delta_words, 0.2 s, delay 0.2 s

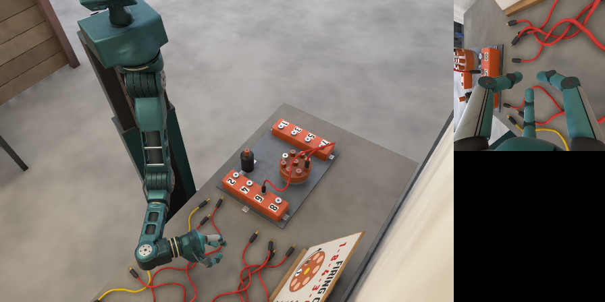R -111 1083 484, 65 72 23, -68 69 -25, 30, tips 0 -23 153, 21 12 153, -20 12 153. Base. Camera 1180, -6 77 64, 100 8 0

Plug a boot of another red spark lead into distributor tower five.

R right 62 down 24 away 38 ccw 12i500500500m500501501 B500500500
